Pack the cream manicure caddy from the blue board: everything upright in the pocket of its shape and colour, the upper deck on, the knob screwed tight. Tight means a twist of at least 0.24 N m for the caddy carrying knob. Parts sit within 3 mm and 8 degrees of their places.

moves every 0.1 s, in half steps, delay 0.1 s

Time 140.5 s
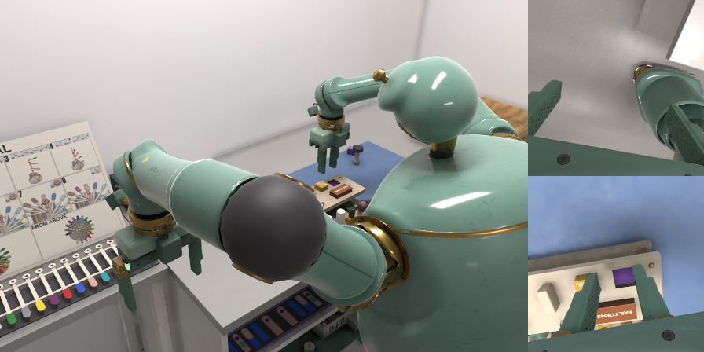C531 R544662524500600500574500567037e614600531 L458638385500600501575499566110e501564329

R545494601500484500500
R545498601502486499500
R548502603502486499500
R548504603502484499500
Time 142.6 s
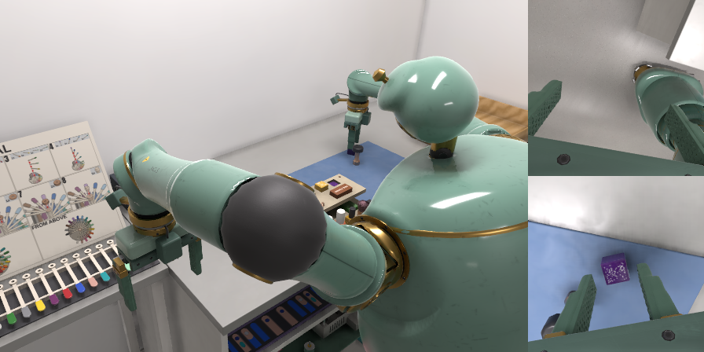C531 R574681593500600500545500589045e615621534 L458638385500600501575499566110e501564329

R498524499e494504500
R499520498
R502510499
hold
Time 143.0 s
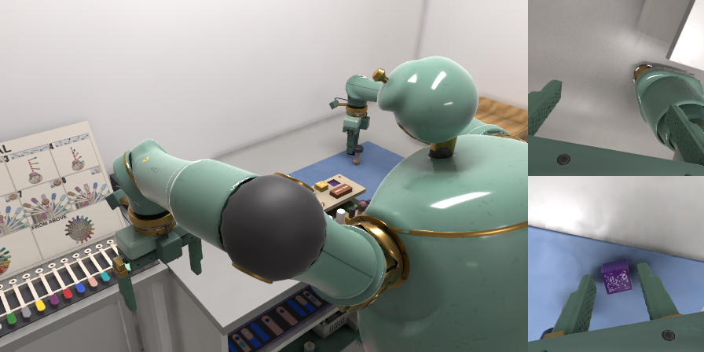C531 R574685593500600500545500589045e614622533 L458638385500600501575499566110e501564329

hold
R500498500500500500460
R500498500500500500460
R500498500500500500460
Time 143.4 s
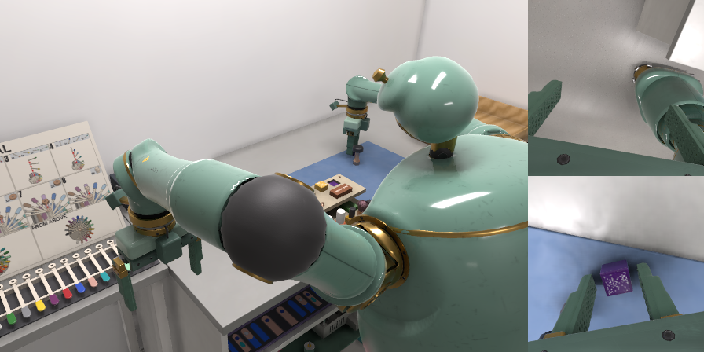C531 R574686593500600500545500589045e614623533 L458638385500600501575499566110e501564329

hold
R501496498
R501482498
R502462499
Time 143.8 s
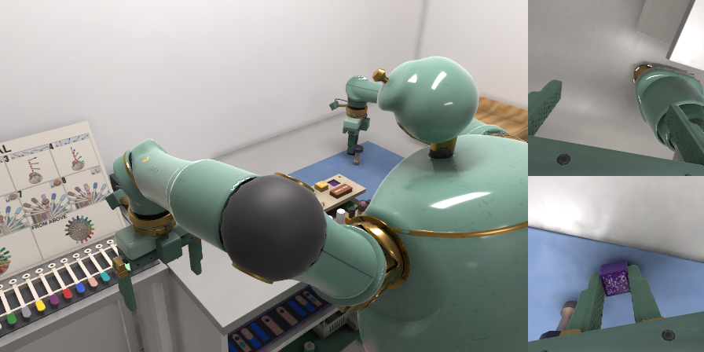C531 R574686593500600500545500589026e614623533 L458638385500600501575499566110e501564329

R499440498
R499426496
R496430487500502500500
R491442471500506500500
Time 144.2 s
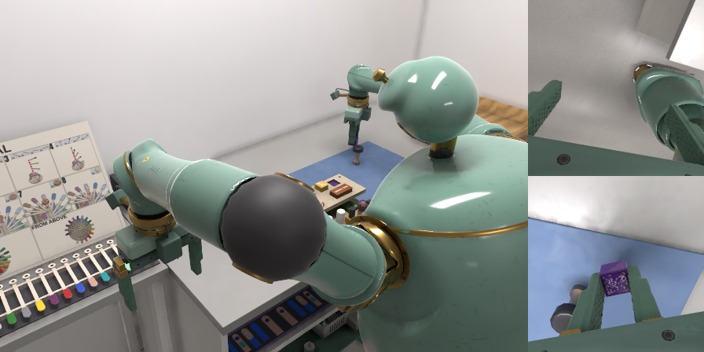C531 R574675593500600500545500589026e616618534 L458638385500600501575499566110e501564329

R481454445500510500500
R471462419498512501500
R467470404498514501500
R465474400496516499500e528472496
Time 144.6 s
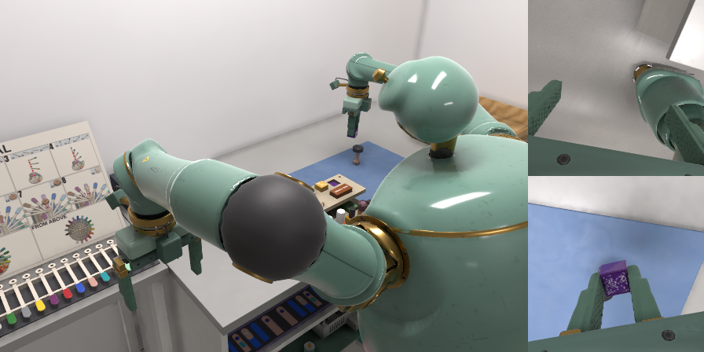C531 R570664582500600501550499586026e624612534 L458638385500600501575499566110e501564329

R465480398496518499500e519470494
R465484398498518501500
R465486398498518501500
R464490396496516501500
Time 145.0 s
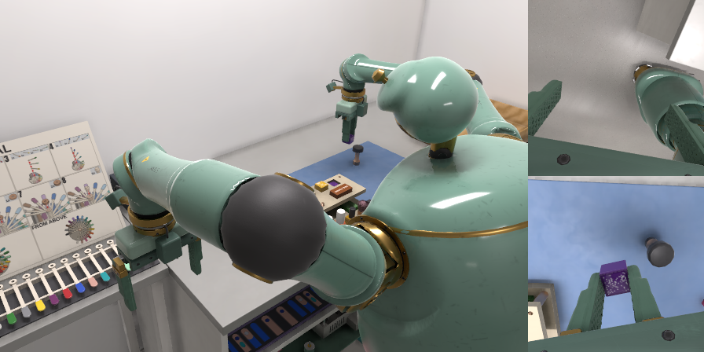C531 R562660562500600501560499580026e629606532 L458638385500600501575499566110e501564329

R462494397496516501500
R462494397498516501500
R462496397498518501500
R465502398498518499500
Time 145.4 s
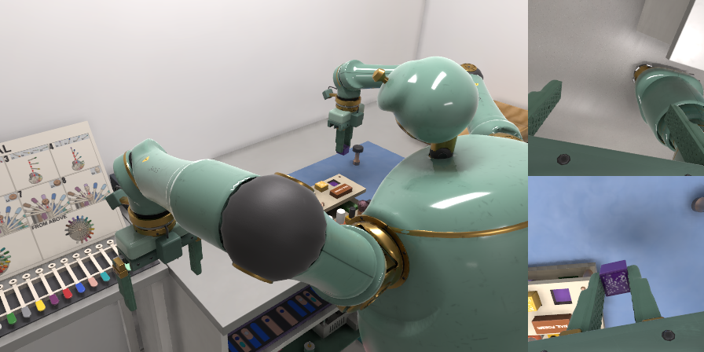C531 R555658540500600501570500572026e627602532 L458638385500600501575499566110e501564329

R467508405498516499500
R471516419498512501500
R482524449498508501500
R491532476
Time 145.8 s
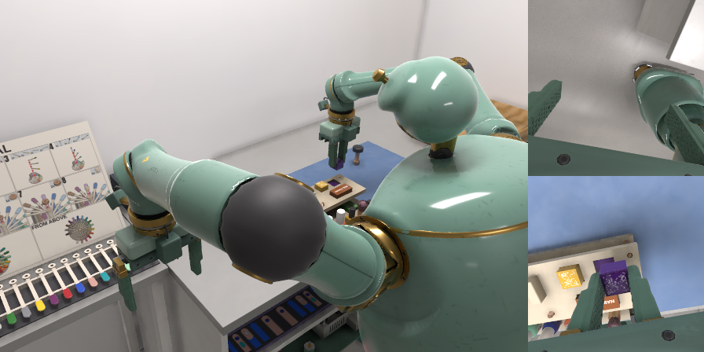C531 R548659521500600500577500564026e620598531 L458638385500600501575499566110e501564329

R498532492
R499528498501500502500
R501516498
hold
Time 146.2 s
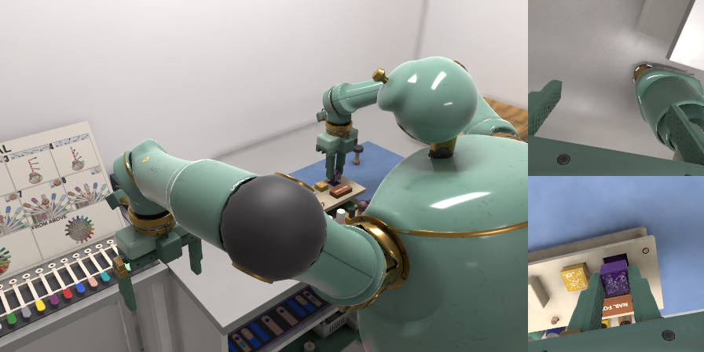C531 R547666518500600499578500562026e618601532 L458638385500600501575499566110e501564329

hold
hold
R501504502
R501508504
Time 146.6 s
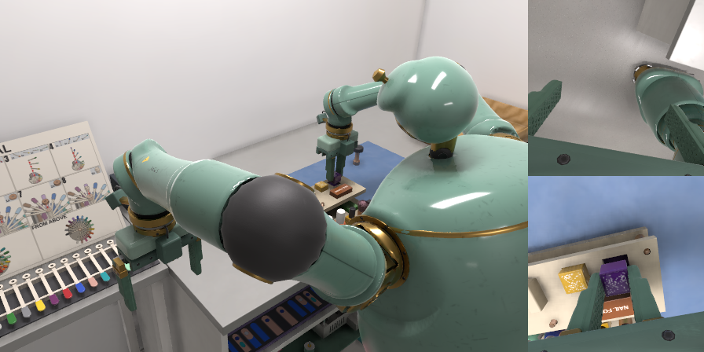C531 R547667518500600500578500562026e618601532 L458638385500600501575499566110e501564329

R501510504
R501510502
R502512499
R501512498
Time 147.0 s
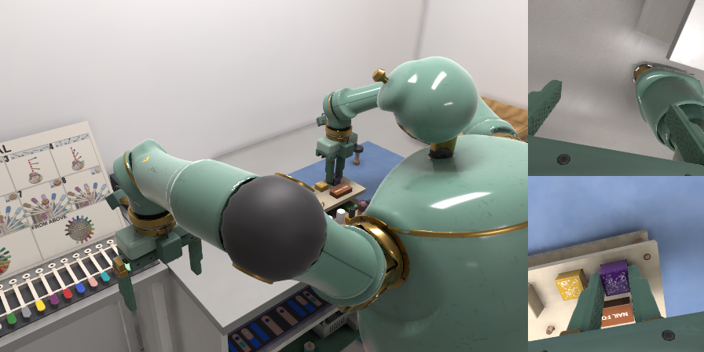C531 R547669518500600500578500562026e618603532 L458638385500600501575499566110e501564329

R499508498
hold
hold
hold
R502498499500502500510
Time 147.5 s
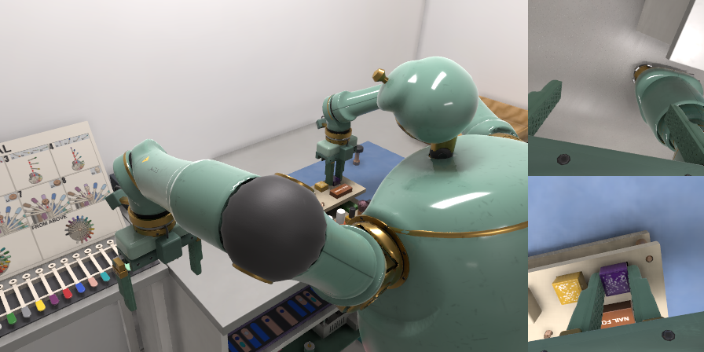C531 R547671518500600500578500562026e618604532 L458638385500600501575499566110e501564329

hold
R502500499500500500500
R500500500
R500492500
R502476499
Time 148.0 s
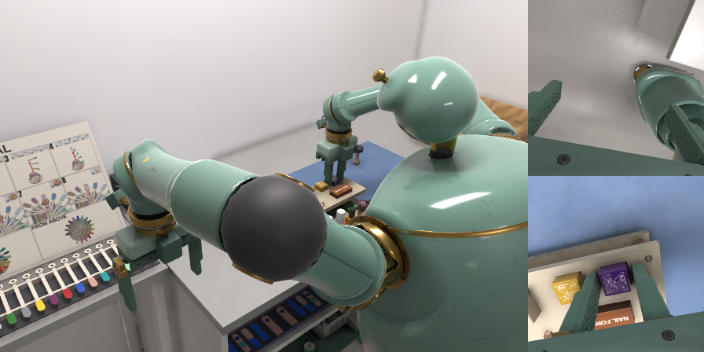C531 R547671518500600500579500562036e618604532 L458638385500600501575499566110e501564329

R513466509
R532468524500504500500
R554476540500506500500
R573486553500508500500
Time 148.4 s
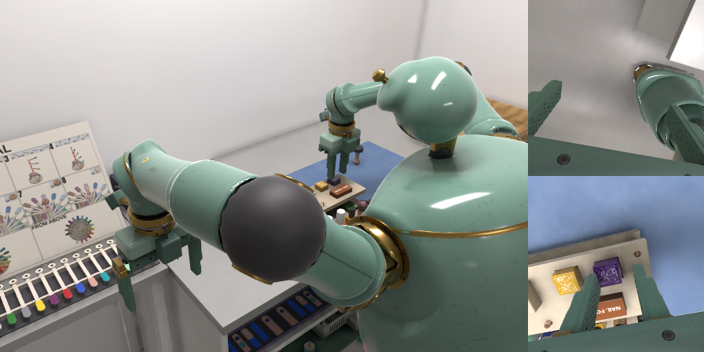C531 R549666520500600500579500562036e622601532 L458638385500600501575499566110e501564329

R583494560500508500509
R586500564499508498500
R586504564499510498500
R584508562499510498500
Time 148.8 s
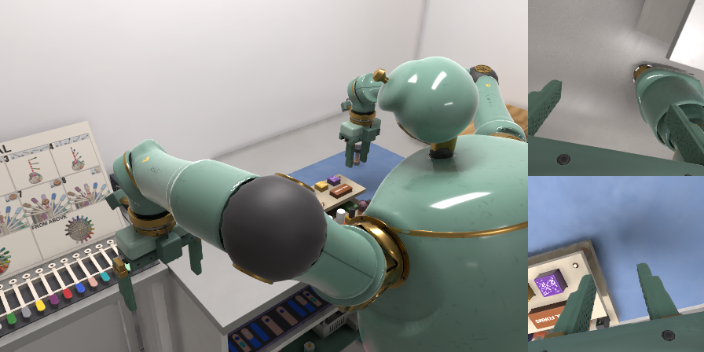C531 R564663531499600500582501557045e639604530 L458638385501600501575499566110e501564329

R586510562501508498500
R586512562501508498500
R584514562502510499500
R584516562502510499500
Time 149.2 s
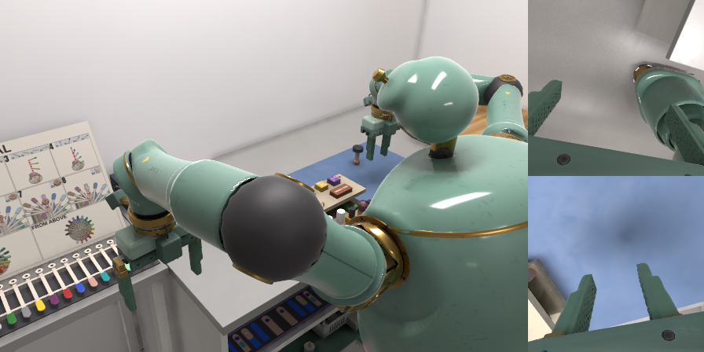C531 R582665545500600500586500552045e654609526 L458638385500600501575499566110e501564329

R584518562500508500500
R584518562499508498500
R584522562501508498500
R583526560502508499500
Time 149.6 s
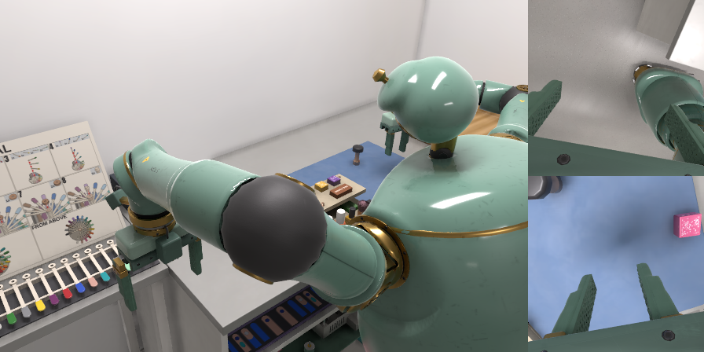C531 R599668558499600499589501546045e663614522 L458638385500600501575499566110e501564329

R575528555502508499500
R562530546502508499500
R541532531
R519534515
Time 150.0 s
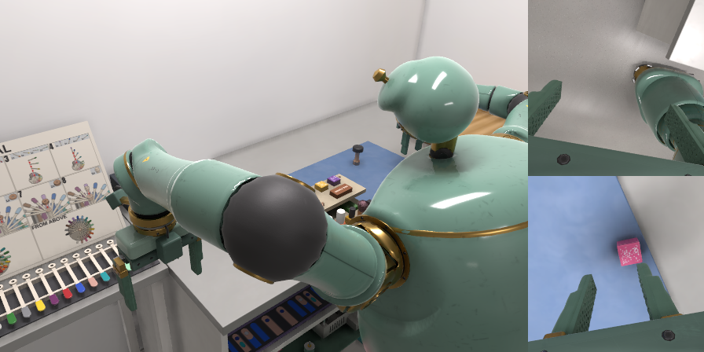C531 R617675571500600500592500540045e667617519 L458638385500600501575499566110e501564329

R506526505
R500512500
hold
hold
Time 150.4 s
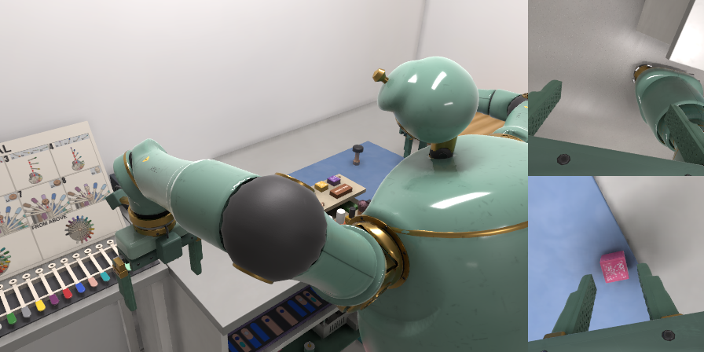C531 R620680573500600500592500540045e667618519 L458638385500600501575499566110e501564329

R498508501500502500500
R497518503
R497524503e492496507
R498522501
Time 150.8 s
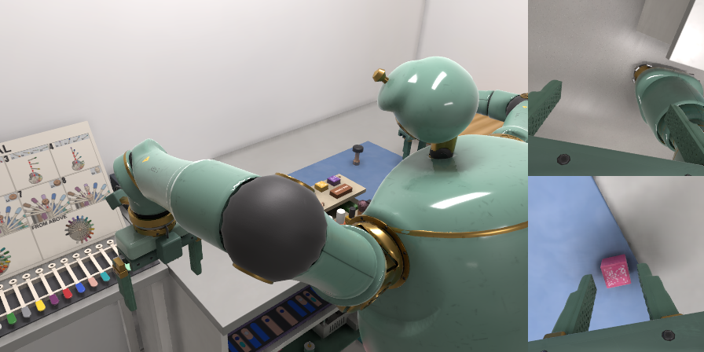C531 R619682574500600500592500539045e667618520 L458638385500600501575499566110e501564329

R500512500500500500500
hold
hold
R501498498500500500460
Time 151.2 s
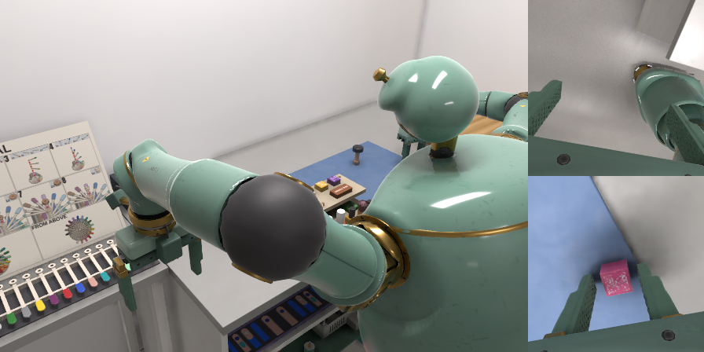C531 R619685574501600500592500539045e666618520 L458638385500600501575499566110e501564329

R501498498500500500460
R500498500500500500460
R500500500500500500490
R499498498500500500490
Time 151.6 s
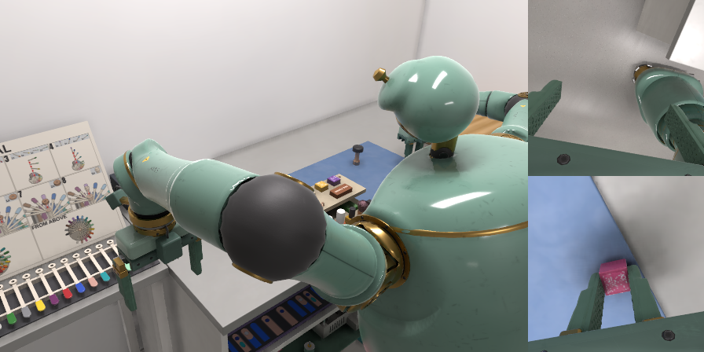C531 R619685574501600500592500539026e666618520 L458638385500600501575499566110e501564329

R497484497500500500490
R491470492
R470460478500498500500
R449458461500496500500
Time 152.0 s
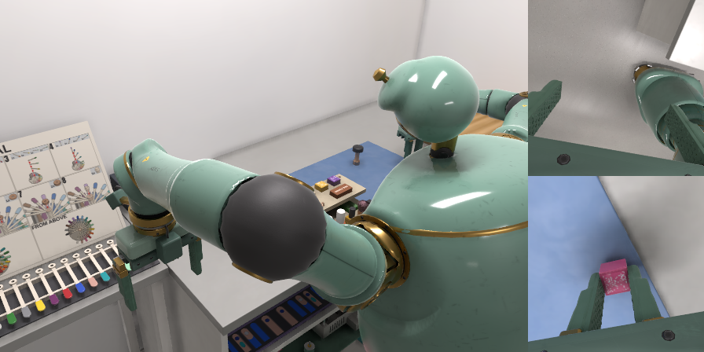C531 R618681573501600500592499539026e666617520 L458638385500600501575499566110e501564329

R432460448500494500500
R423464440500494500500
R418468437498494501500
R416470438498494501500e463476522
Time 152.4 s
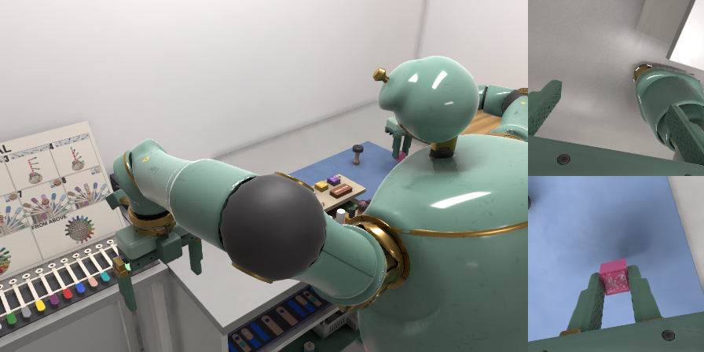C531 R605674563501600501591499542026e664615521 L458638385500600501575499566110e501564329

R416472436498494501500
R416474436498494501500
R418476435498494501500
R418478437498494501500
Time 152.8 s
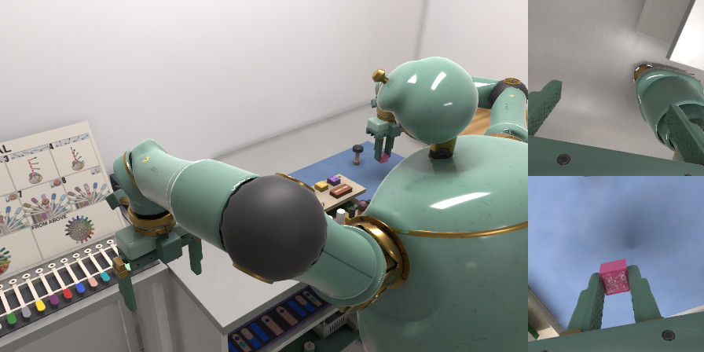C531 R588668550501600500589499546026e656610526 L458638385500600501575499566110e501564329

R416478438501494502500
R416480436501494502500
R416482436498492501500
R416482436498492501500
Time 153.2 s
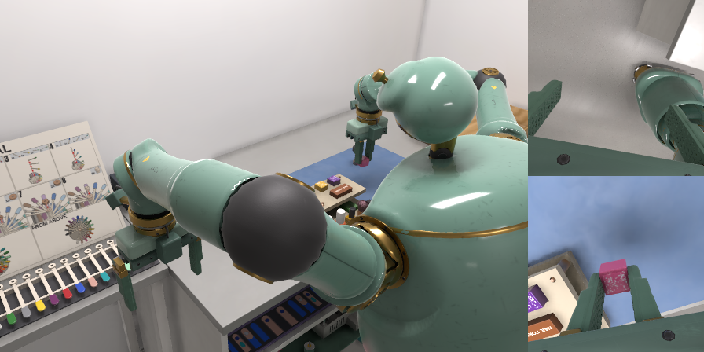C531 R570664536501600500587499550026e642605530 L458638385500600501575499566110e501564329

R416482436499494502500
R416484436501494502500
R418486435500494500500
R418486435498494501500
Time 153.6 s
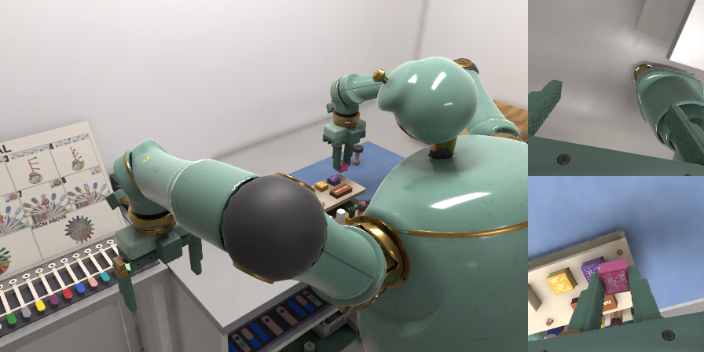C531 R552661523501600500584500554026e624599531 L458638385500600501575499566110e501564329

R416486436499494502500
R416490436501494502500
R416494436501494502500
R416496436501494502500
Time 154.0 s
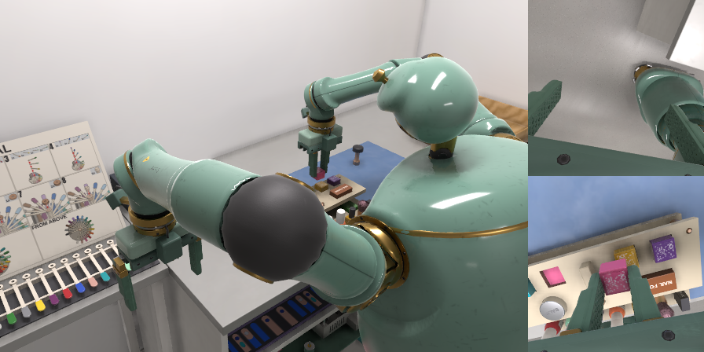C531 R533658507501600500581499558026e604595528 L458638385500600501575499566110e501564329

R424502442499494502500
R435512451499494502500
R459524469
R481532487
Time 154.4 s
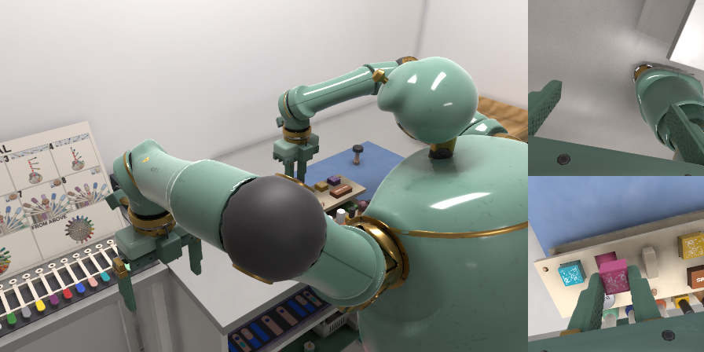C531 R519659497501600499579500561026e586595521 L458638385500600501575499566110e501564329

R495532497
R500528500
hold
R502504501
